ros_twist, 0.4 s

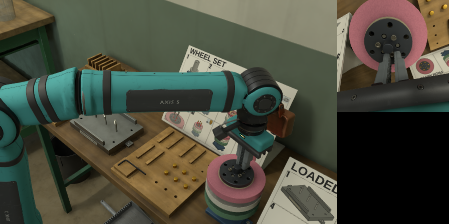R 398 -525 1011, 0 0 -100, 48 88 1, 8. Base. Camera -211 -608 1644, 70 34 -62, 44 -90 0

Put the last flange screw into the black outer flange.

twist: {linear: {x: 0.000, y: -0.001, z: -0.001}, angular: {x: 0.00, y: -0.01, z: -0.13}}
gripper: {position: 0.018}
cmd_vel: {linear: {x: 0.000, y: 0.000}, angular: {z: 0.000}}
